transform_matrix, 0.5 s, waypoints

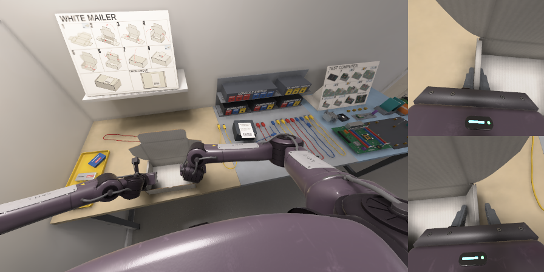R 444 -31 41, 53 -4 -85, -9 -100 -1, 42. L 453 189 22, 55 -5 -83, -8 -100 0, 9. Base. Camera 127 -16 687, 61 -14 -78, -22 -98 0
right matrix: 0.842 -0.089 0.532 0.444 -0.079 -0.996 -0.043 -0.031 0.533 -0.006 -0.846 0.041; gripper: 0.042
left matrix: 0.830 -0.082 0.552 0.453 -0.068 -0.997 -0.046 0.189 0.554 0.000 -0.833 0.022; gripper: 0.009
base: 0.000 0.000 0.000

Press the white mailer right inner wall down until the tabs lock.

right matrix: 0.830 -0.089 0.551 0.446 -0.076 -0.996 -0.046 -0.033 0.553 -0.004 -0.833 0.038; gripper: 0.037
left matrix: 0.816 -0.089 0.571 0.453 -0.074 -0.996 -0.050 0.188 0.573 -0.001 -0.819 0.013; gripper: 0.008
